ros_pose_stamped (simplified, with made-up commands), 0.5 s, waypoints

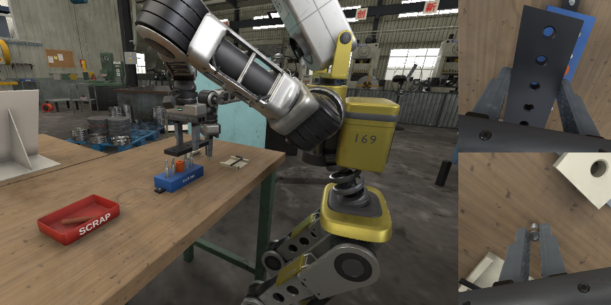R 438 -53 881, 0 0 -100, 73 -68 0, 12. L 389 156 978, -1 0 -100, 99 -12 -1, 50. Base. Camera 4 704 1181, 39 -86 -32, -91 -42 2
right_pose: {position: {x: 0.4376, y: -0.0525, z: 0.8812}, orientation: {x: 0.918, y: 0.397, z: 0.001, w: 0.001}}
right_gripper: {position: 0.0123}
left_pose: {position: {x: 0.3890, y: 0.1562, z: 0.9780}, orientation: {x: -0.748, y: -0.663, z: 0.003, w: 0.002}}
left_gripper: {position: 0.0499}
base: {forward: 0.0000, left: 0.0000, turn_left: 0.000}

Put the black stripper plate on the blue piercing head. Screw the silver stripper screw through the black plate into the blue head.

right_pose: {position: {x: 0.4375, y: -0.0525, z: 0.8815}, orientation: {x: 0.918, y: 0.397, z: 0.001, w: 0.001}}
right_gripper: {position: 0.0000}
left_pose: {position: {x: 0.4256, y: 0.1521, z: 0.9600}, orientation: {x: -0.748, y: -0.663, z: 0.000, w: 0.000}}
left_gripper: {position: 0.0399}
base: {forward: -0.0002, left: -0.0001, turn_left: 0.000}
